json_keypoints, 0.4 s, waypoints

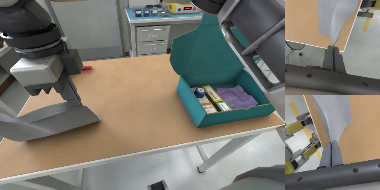R 343 72 183, -1 0 -100, 99 -12 -1, 2. L 369 283 184, 0 0 -100, -99 12 0, 2. Base. Head -17 46. Camera 117 -24 393, 67 -21 -72, -30 -96 0
{"right": {"points": [343.8, 72.5, 303.0, 331.8, 73.8, 183.1, 353.8, 71.0, 182.9]}, "left": {"points": [368.6, 282.3, 304.3, 357.9, 284.0, 184.2, 379.9, 281.4, 184.3]}, "base": [0.0, 0.0, 0.000], "head": [-0.300, 0.801]}

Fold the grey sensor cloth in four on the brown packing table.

{"right": {"points": [336.0, 32.2, 343.1, 322.6, 33.2, 223.2, 346.7, 29.5, 223.0]}, "left": {"points": [360.3, 240.1, 344.5, 348.1, 242.4, 224.6, 372.4, 238.7, 224.5]}, "base": [-0.2, 0.0, 0.000], "head": [-0.287, 0.801]}
